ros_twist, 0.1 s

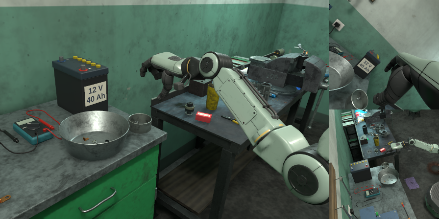R 667 357 1056, 49 30 -82, 60 57 56, 56, tips 19 4 149, 19 108 150, 8 52 89, -13 48 80. Camera -178 414 1368, 90 -11 -43, -9 -99 7

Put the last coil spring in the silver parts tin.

finished: true
